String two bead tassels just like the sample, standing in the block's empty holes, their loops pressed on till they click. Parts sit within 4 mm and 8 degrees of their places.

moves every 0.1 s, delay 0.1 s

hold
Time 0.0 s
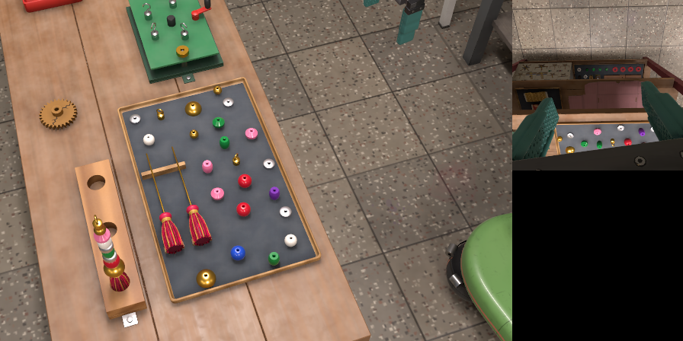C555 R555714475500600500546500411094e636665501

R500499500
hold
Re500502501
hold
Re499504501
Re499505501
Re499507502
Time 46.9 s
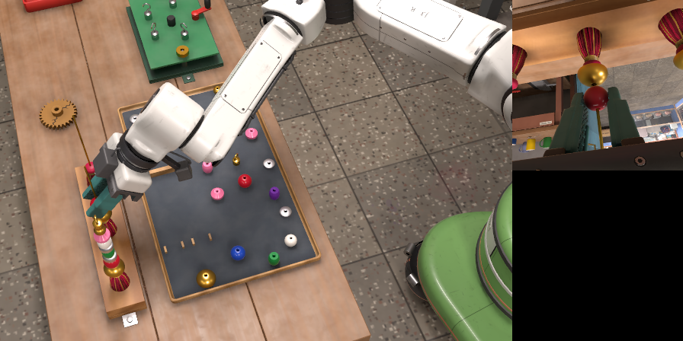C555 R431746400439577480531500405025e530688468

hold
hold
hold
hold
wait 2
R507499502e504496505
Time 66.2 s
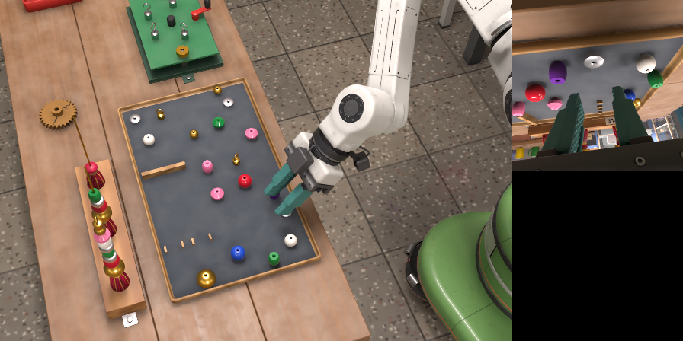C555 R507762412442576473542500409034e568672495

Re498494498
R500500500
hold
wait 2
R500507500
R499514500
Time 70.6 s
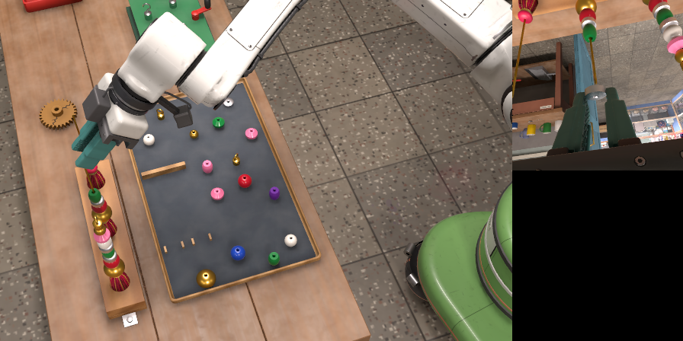C555 R432712401439577480532500405021e535662467

hold
hold
hold
R500503500
R501507500
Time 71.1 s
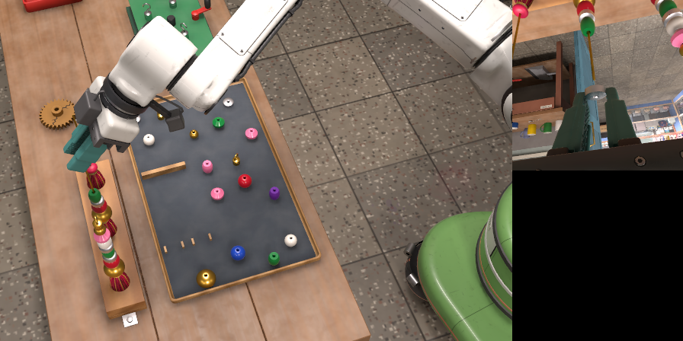C555 R430712400439576480531500405021e533663466

R501508500
R500508500
R500510500
R500515500
R500523500e498512502
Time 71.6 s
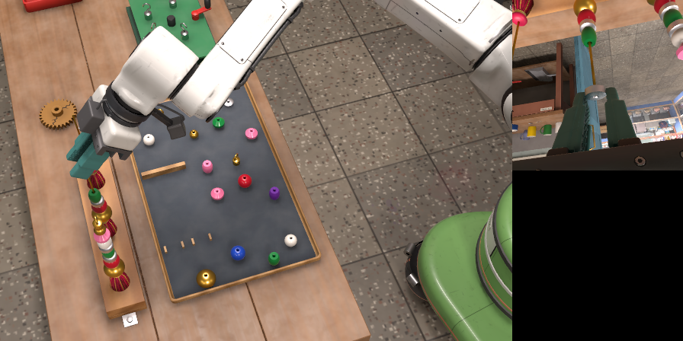C555 R430717400439577480531500405021e533666466

R500529500
R500527500
R501522500
R501515500
R500510500500500500511
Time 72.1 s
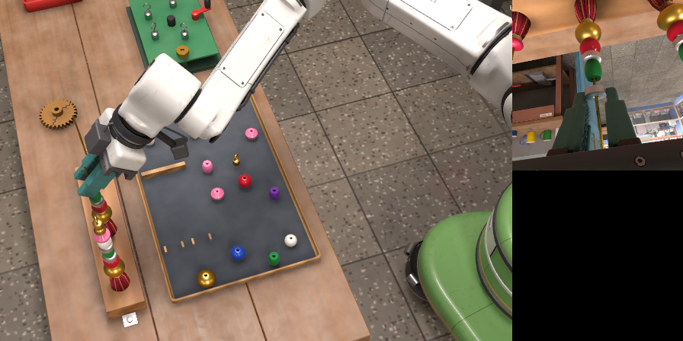C555 R430730400439577480531500405021e531674467

R500506501
hold
R500500500
hold
R500500500
hold
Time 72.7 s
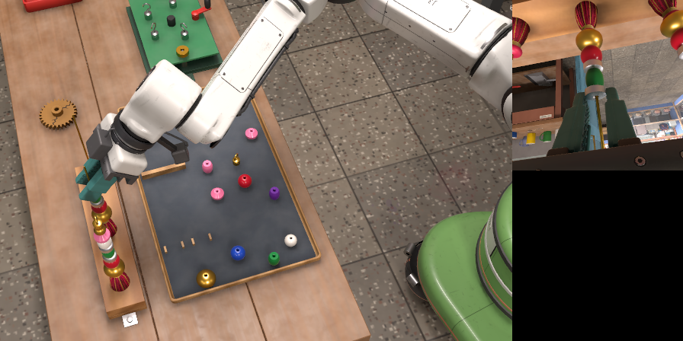C555 R430733400439577480531500405021e531676467

hold
hold
hold
R507498502e504495504
R514498505e509495510
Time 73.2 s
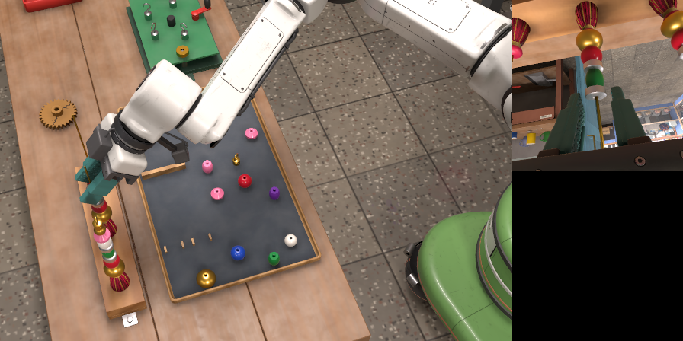C555 R430733400439577480531500405032e531675468

R522499512e516495517
R525504520500500500503
R519512531
R510521539
R505527543e520514520
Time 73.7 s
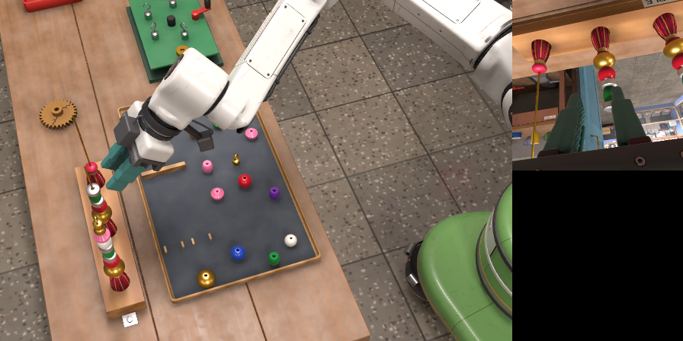C555 R440735409439576480531500405035e540676477

R504528543e520513518
R503527543e519512516
R503527543
R503526544
R503526543
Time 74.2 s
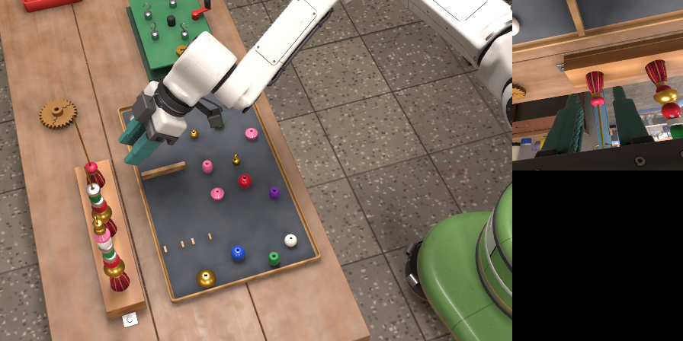C555 R442749432439576480531500405035e550683486

R503524539
R503520533
R502516524e506501504
R501509516e502499501
R500504508
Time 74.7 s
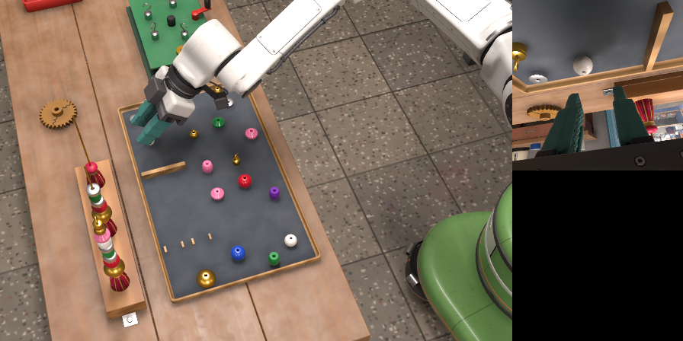C555 R443761451439576480531500405035e556688490

hold
hold
hold
R501506500
R501513499500499500500
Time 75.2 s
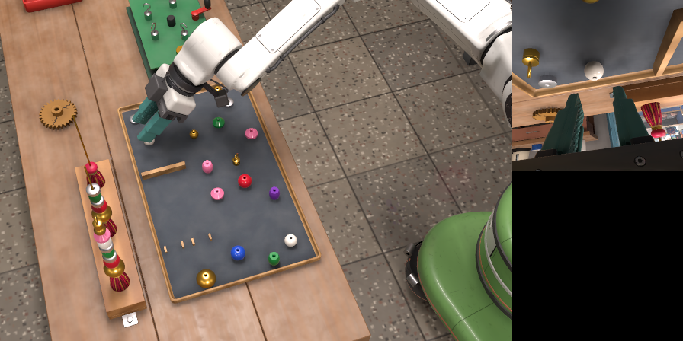C555 R443762453439576480531500405035e556688490

R501517500
R501515500
R501510500
R500505500500500500483
R500502500
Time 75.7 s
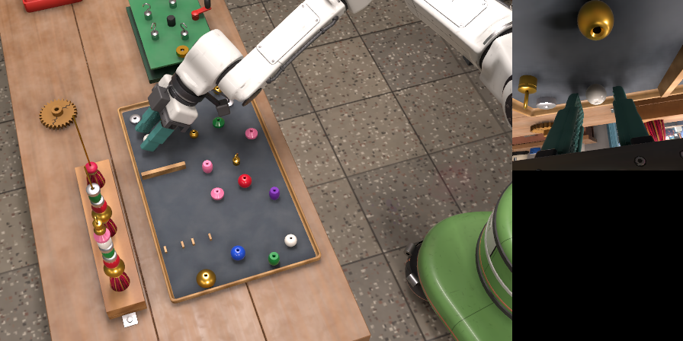C555 R444770453439577480532500405035e556694490

hold
hold
R500500500
hold
hold
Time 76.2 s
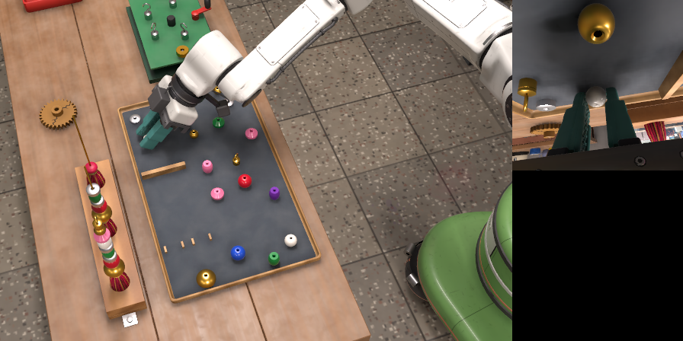C555 R444770453439577480532500405021e556694490

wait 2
R500493500
R500484499
R500472495e500477501
R500464489e499471499
R499459478
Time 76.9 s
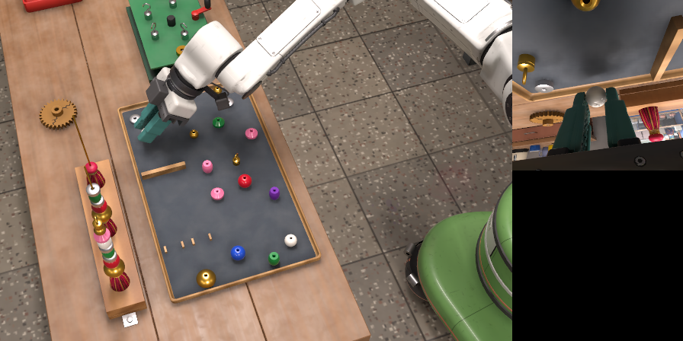C555 R444759451439576480532500405021e556686490

R499460468
R499460463
R499462462e489476490
R498462463e488474488
R498461462e487474486
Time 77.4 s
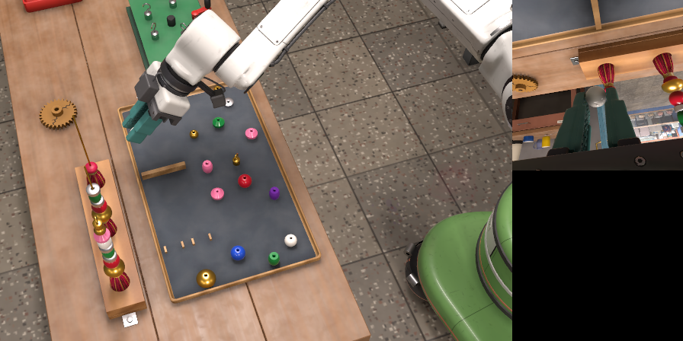C555 R443740434439577480532500405021e553677487

R499462462e488475485
R499461462
R499462463
R497463463e486484483
R492469466e482496483
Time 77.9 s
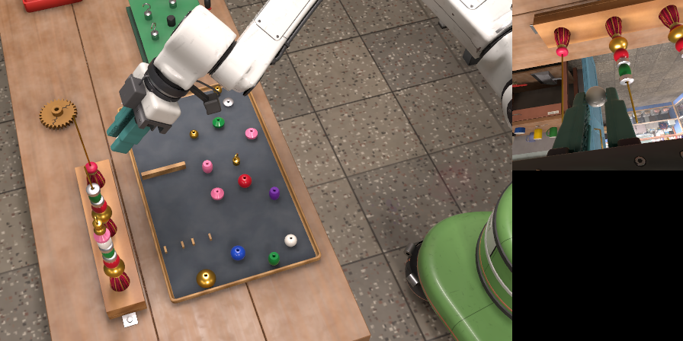C555 R442720414439577480532500405021e546663479

R486477472
R481488478
R478494484
R480499490
R484501494
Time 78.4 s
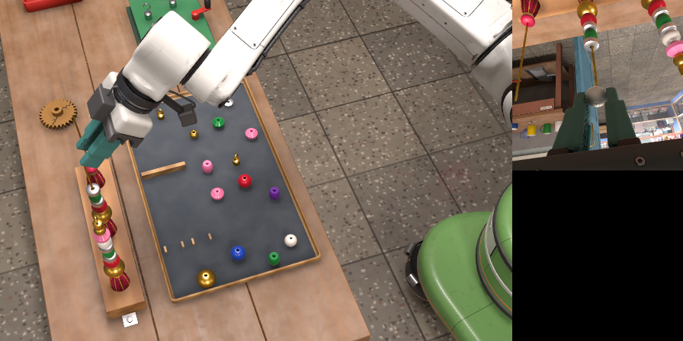C555 R433712402439577480532500405021e536662469

R491501497
R497500499
hold
hold
R500503500
R501507500
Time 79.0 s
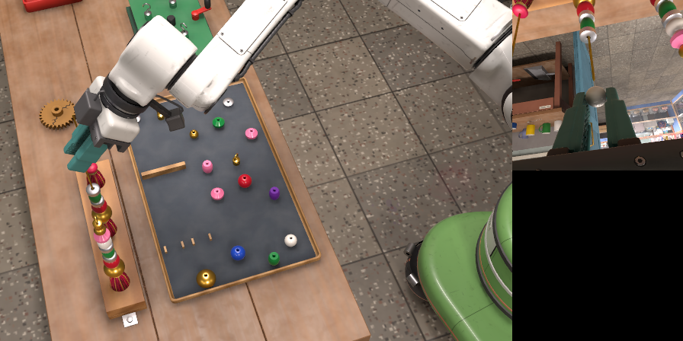C555 R430712400439577480532500405021e533664466

R501510500e499502500
R500510500
R500516500
R500524500
R500527500
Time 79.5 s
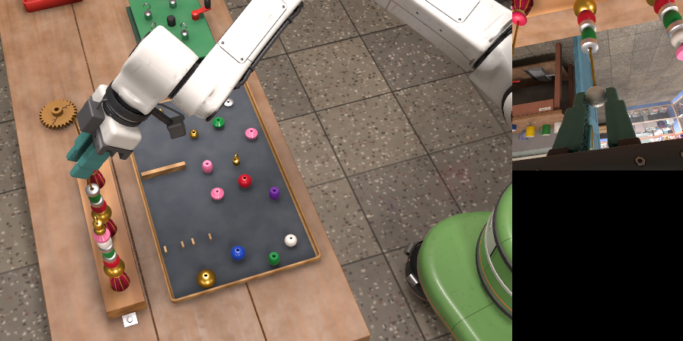C555 R430718400439577480532500405021e533667466

R501526500e497515501
R501520500
R500513500500500500511
R500506500
R500502500
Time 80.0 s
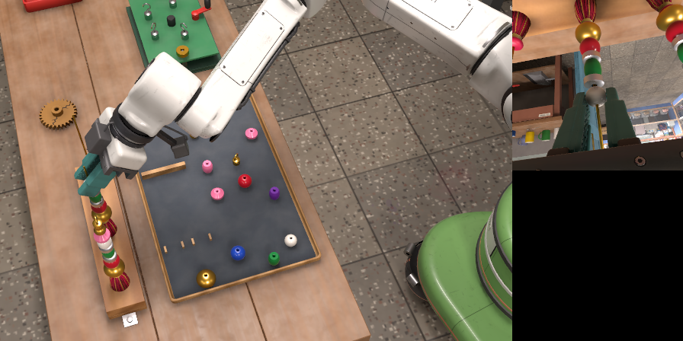C555 R430730400439577480532500405021e531674467

hold
hold
hold
hold
hold
R508498503
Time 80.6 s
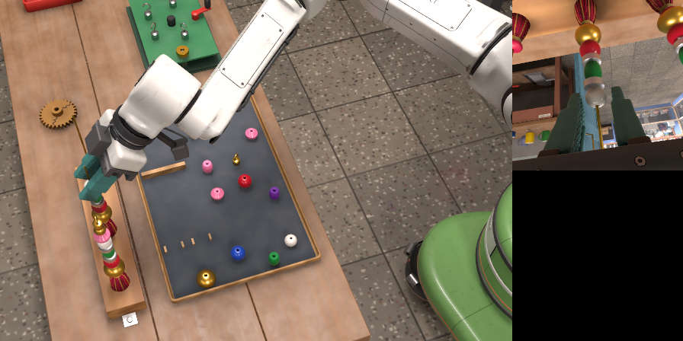C555 R430730400439577480532500405032e531675467

R516498506500500500504
R527501510e517495518
R536507513
R540518517
R540529519
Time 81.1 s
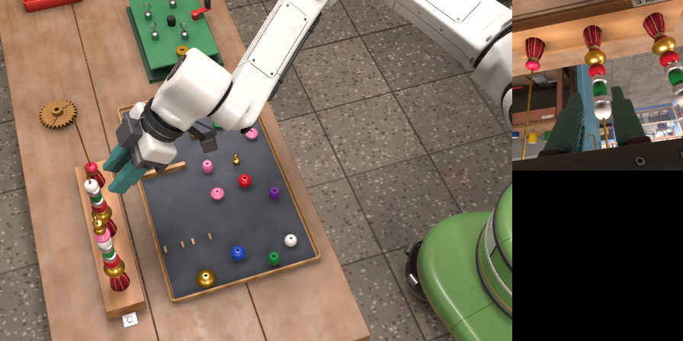C555 R443732405439576480532500405032e538674475

R540535519e528525526
R540535519e529525523
R539535519
R538535519
R536533517e532527517
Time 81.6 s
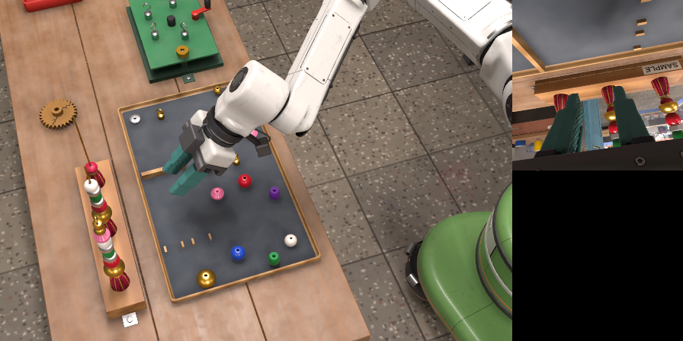C555 R464750416439577480532500405036e554687489

R532529515
R524521511
R516513508
R508507504
hold
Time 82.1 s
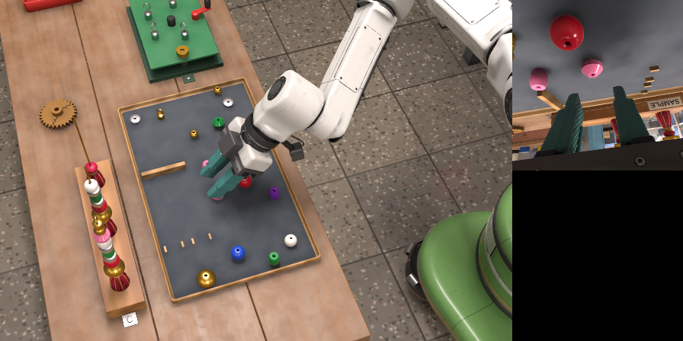C555 R477762422439577480532500405036e568699496

hold
hold
R500506500501501500500
R500514500
R500517500
R500514500
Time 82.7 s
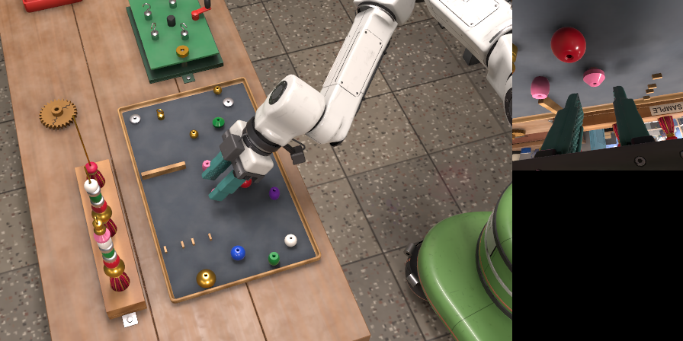C555 R477766422439577481531501405036e569704495

R501510500
R501505500500500500485
R500502500
R500501500
hold
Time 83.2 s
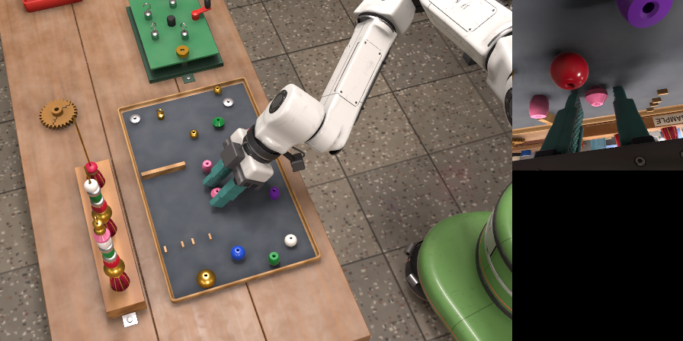C555 R478770422439577481531501405036e569707495

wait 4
R500500500500500500497
hold
hold
R500493500e498491501
R500484500
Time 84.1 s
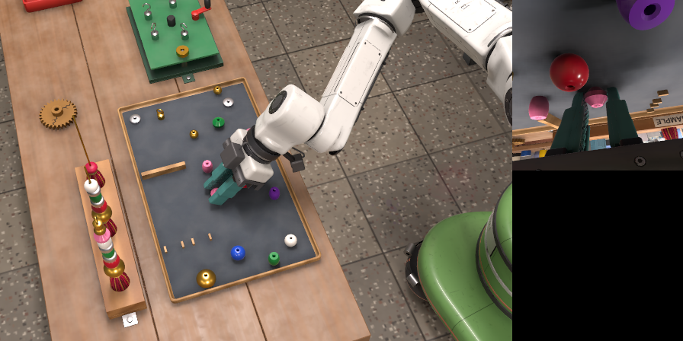C555 R478770422439577481531501405023e569707495

R497473498
R492465496
R484459492e481463495
R476458489e476460491
R472458486e473461486
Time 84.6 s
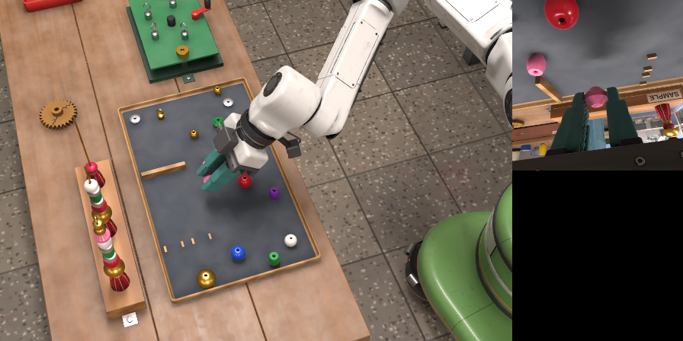C555 R474755420439577481531501405023e565693495

R471459485e475463485
R471458485e477463483
R471459486e479468482
R471459486e481469481
R470459486e481469478
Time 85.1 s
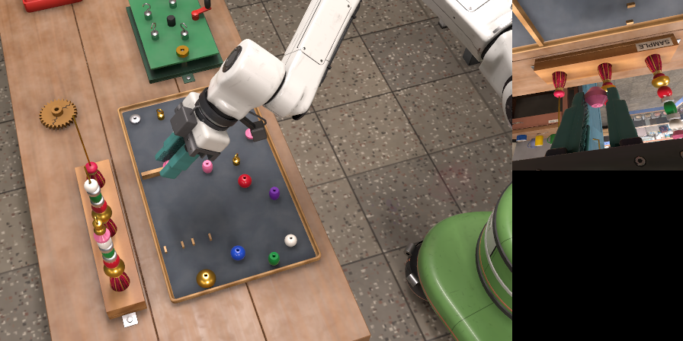C555 R459733413439577481531501405023e552674486

R470460485e482472477
R470463485e482477477
R471472487e482485478
R472481489e482493480
R473491490e483499482
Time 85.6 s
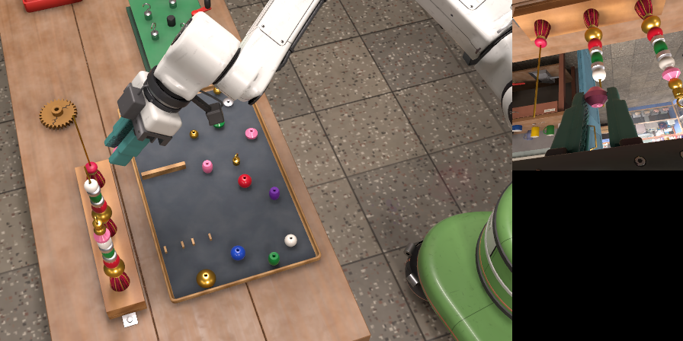C555 R443714405439577481531500405023e542660474

R475496491e483502483
R479499493e486504486
R484501496e490504490
R491501498
hold
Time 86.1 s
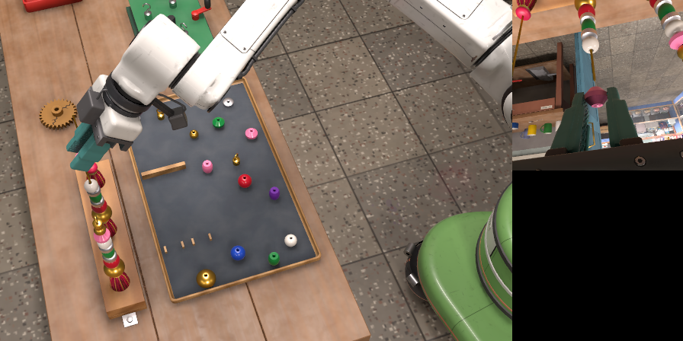C555 R431712401439577481531500405023e534661465

hold
hold
R502503500
R502507500
R502508500
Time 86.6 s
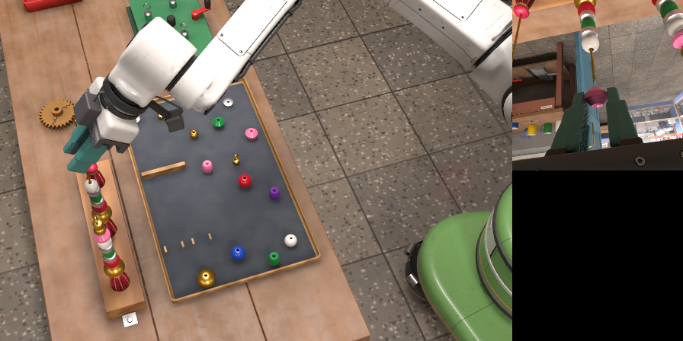C555 R430713400439577481531501405023e533662465

R501508500
R500511500
R500515500
R500518500
R500519500e498510501
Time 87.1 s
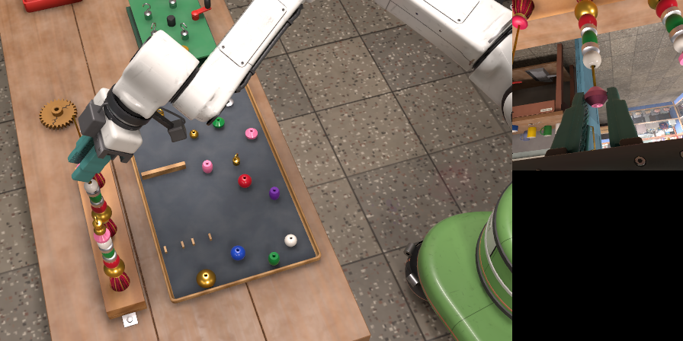C555 R430719400439577481531501405023e532666466

R500516500e499507501
R501511500500500500511
R500505500
R500502500
hold
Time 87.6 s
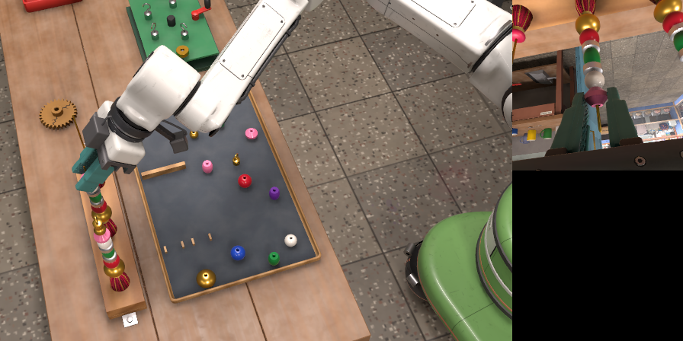C555 R430725400439577481531501405023e532670467

hold
hold
hold
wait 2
R507499502
R514498505500500500496
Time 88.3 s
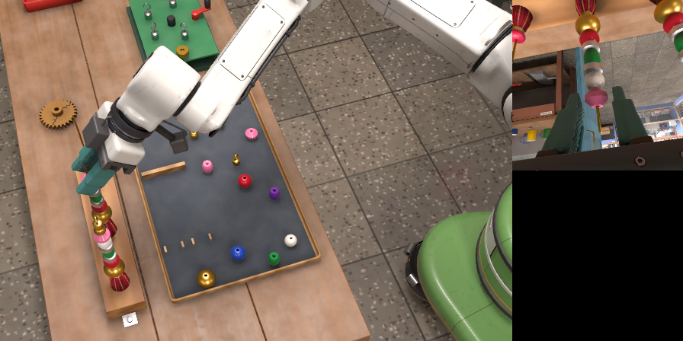C555 R431726401439577481531501405034e532670467

R523499511
R529503518e523498524
R528513527e526503527
R523522535e527509527
R520527538
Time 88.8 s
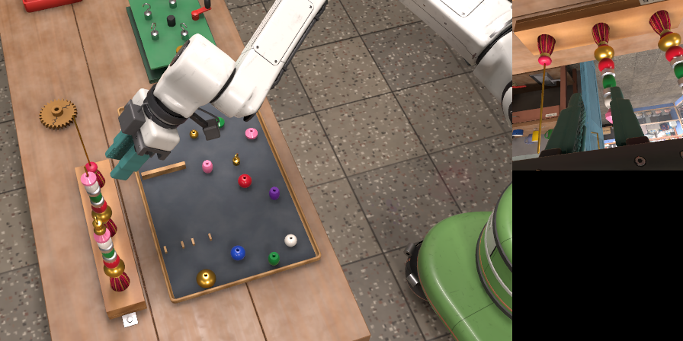C555 R443729410439577481531501405030e541670477

R519528539
R519528539
R519529540e529516521
R519528540e530513519
R518528539
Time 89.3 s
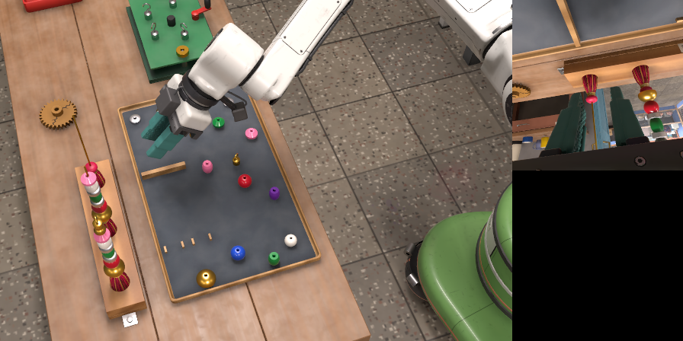C555 R453744431439577481531501405030e556679490

R518528539
R518527539
R517525536
R515522531
R511516522e514503505
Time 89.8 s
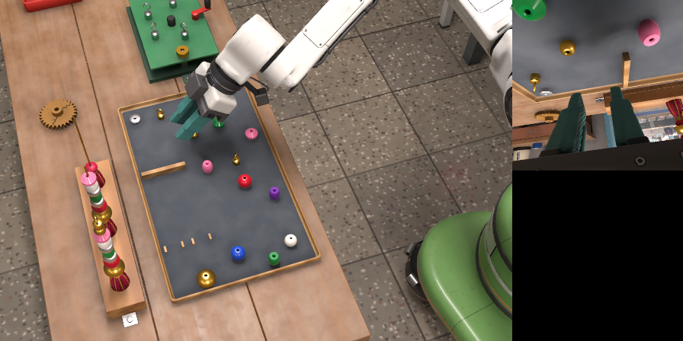C555 R462758451439577481531501405030e571687497

R507510514
R503505507
hold
hold
hold
R500506500
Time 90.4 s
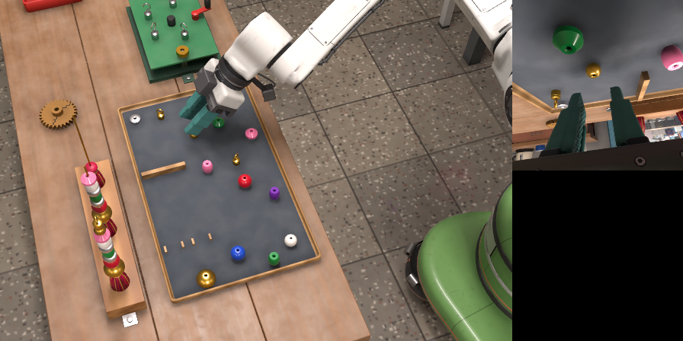C555 R465762457439577481531501405030e575688499

R499513500
R499517500499499500500
R500515500
R501510500500500500500
R500505499500500500484
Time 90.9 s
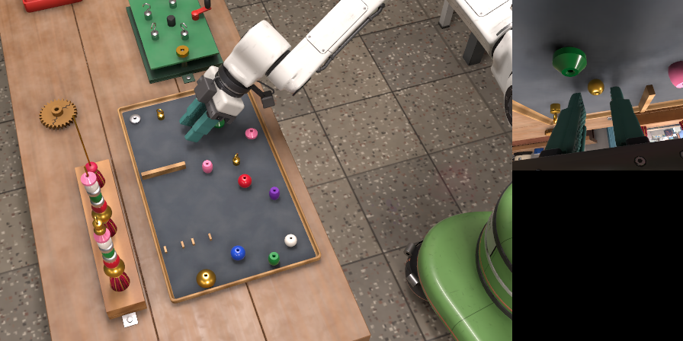C555 R465769457439577479532500405030e575693499

hold
R500501500
hold
hold
hold
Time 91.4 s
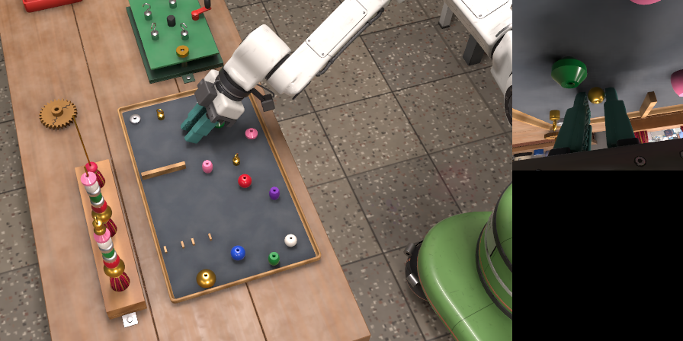C555 R465770457439577479532500405017e575695499

hold
hold
R500493500
R500484499
R498474496
R496466491e495472498
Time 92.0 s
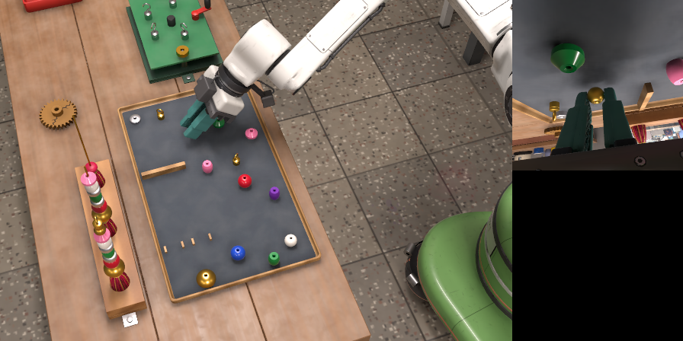C555 R465766456439577479532500405017e575692499

R491463480e488472495
R487463470e480476491
R485464464e478479490
R485465464e475480487
R484466464e477480487
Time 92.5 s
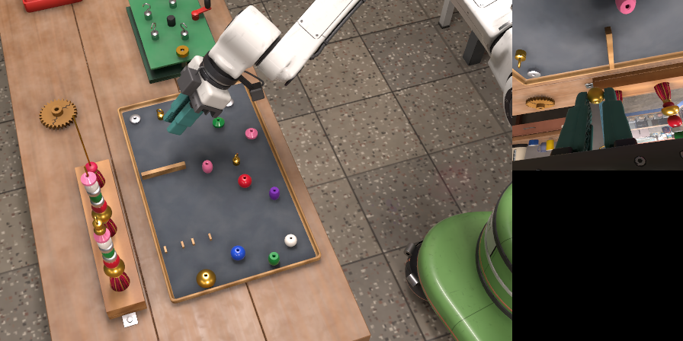C555 R458745441439577480532500405017e565677494

R484466464e474479483
R484466464e475478482
R484465464e476478481
R484466464e477478479
R484466464e477478477
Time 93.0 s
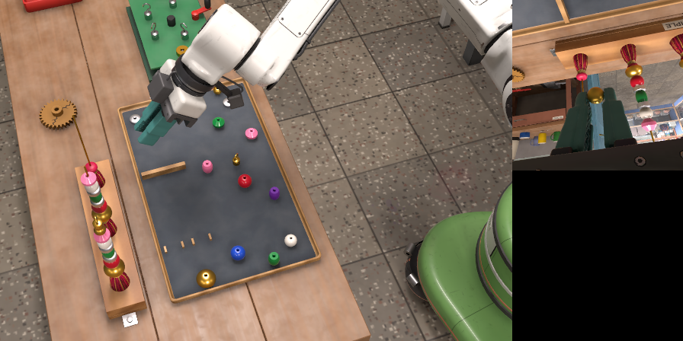C555 R450728424439577479532500405017e555667487

R483466464e477481476
R483468466e476495479
R481476471e476504481
R478485478e477503480
R476492483e480500480
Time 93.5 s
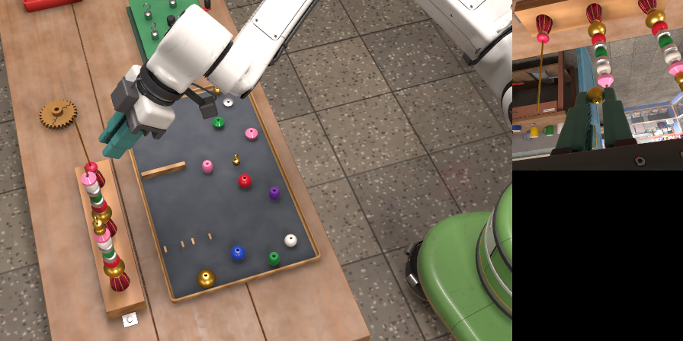C555 R439713405439577480532500405017e540661473

R477497486
R480500491
R485501494
R492500498
R497500500
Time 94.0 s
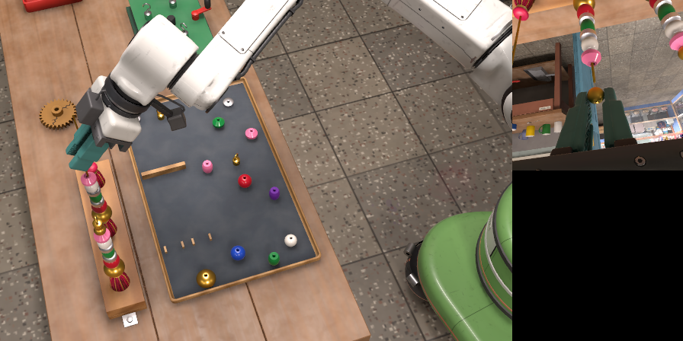C555 R430712400439577479532500405017e533663466

hold
hold
R502502499
R502505499
R501508500
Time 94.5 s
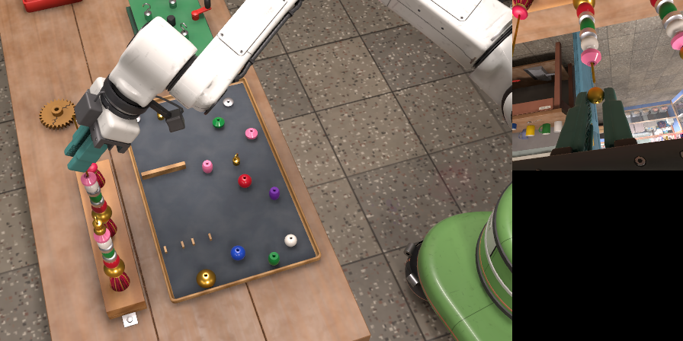C555 R430713400439577479532500405017e533664466

R501508500
R501510500
R500512500
R500512500e499504500
R500509500500500500511
